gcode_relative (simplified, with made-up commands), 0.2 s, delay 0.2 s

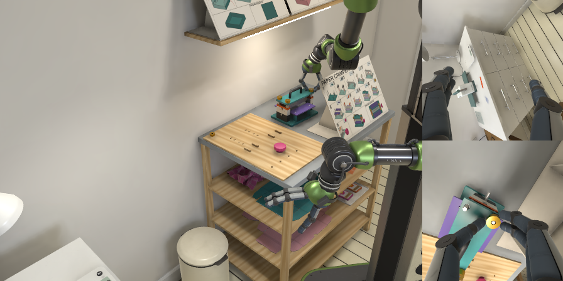R 37 -753 135, -5 0 -100, -92 38 5, 24, tips 0 -21 145, 12 19 146, -12 20 146. L 416 191 199, 76 -7 -64, -64 6 -76, 126, tips 0 75 145, 12 -74 147, -12 -74 147. Base. Camera 677 1037 996, -6 -85 -52, -99 11 -6

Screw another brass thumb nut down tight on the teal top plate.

T1 G91 G1 X0.0 Y0.0 Z0.0 A0.0 B0.0 C0.0 S27.9
